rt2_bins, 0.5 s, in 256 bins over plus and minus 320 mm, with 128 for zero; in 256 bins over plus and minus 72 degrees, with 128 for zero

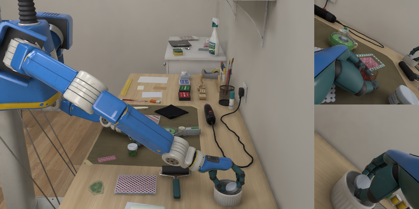R 762 -437 55, 44 -5 -90, 89 -10 44, 35, tips 16 21 124, 21 71 126, 5 72 125. L 481 -80 12, 26 -91 -33, -96 -28 0, 9, tips 18 -28 124, 16 -58 124, 7 -46 61. Base. Camera 489 -1284 693, 4 92 -38, 100 -4 0

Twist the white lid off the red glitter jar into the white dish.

0 128 129 128 128 128 128 202 128 126 128 128 129 128 128 129 128 128 128 128 128 128 128 255 128 128 128 128 128 128 128 128 128 128 128 128
